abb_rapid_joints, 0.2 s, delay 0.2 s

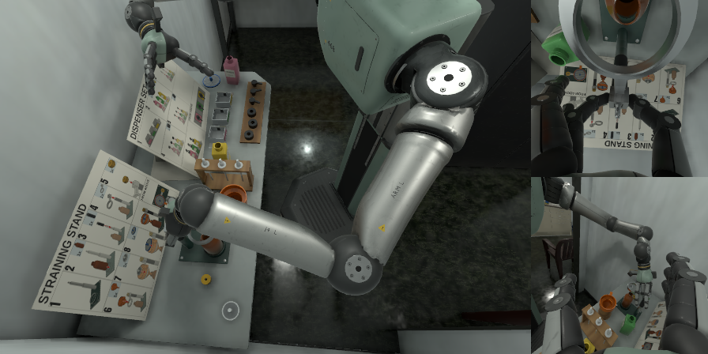R joints 54 52 -35 96 -67 53 118, 510 -121 1296, -18 98 -11, 92 21 33, 126, tips 0 -75 145, 23 74 147, 0 74 147, -23 74 147. L joints 67 37 -67 91 -65 -27 11, 681 128 1046, 48 -25 -84, 46 89 -1, 20, tips 0 19 144, 23 -78 145, 0 -19 146, -23 -78 145. Torso joints 858. Base. Camera 500 471 1794, -13 -45 -88, -92 38 -6
T_ROB_R: MoveAbsJ [54.0,51.8,-35.0,96.3,-66.7,52.7,117.7], vmax, fine, tool0;
T_ROB_R: g_MoveTo 126.1;
T_ROB_R: Set_thumb [0.0,-75.3,145.1];
T_ROB_R: Set_index [23.0,73.6,146.7];
T_ROB_R: Set_middle [0.0,73.6,146.7];
T_ROB_R: Set_ring [-23.0,73.6,146.7];
T_ROB_L: MoveAbsJ [67.5,37.1,-66.7,90.6,-65.4,-27.5,10.9], vmax, fine, tool0;
T_ROB_L: g_MoveTo 20.1;
T_ROB_L: Set_thumb [0.0,18.7,144.4];
T_ROB_L: Set_index [23.0,-77.6,144.7];
T_ROB_L: Set_middle [0.0,-19.1,146.1];
T_ROB_L: Set_ring [-23.0,-77.9,145.4];
Set_torso [857.8];
Set_base [0.0,0.0,0.0];

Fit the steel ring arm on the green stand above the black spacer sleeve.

T_ROB_R: MoveAbsJ [54.1,51.8,-35.1,96.2,-66.7,52.7,117.7], vmax, fine, tool0;
T_ROB_L: MoveAbsJ [67.5,37.2,-66.8,90.6,-65.6,-27.5,10.9], vmax, fine, tool0;
T_ROB_L: g_MoveTo 23.1;
T_ROB_L: Set_thumb [0.0,21.0,145.0];
T_ROB_L: Set_index [23.0,-77.7,144.7];
T_ROB_L: Set_middle [0.0,-20.3,146.2];
T_ROB_L: Set_ring [-23.0,-77.5,145.5];
Set_base [0.0,0.1,0.0];
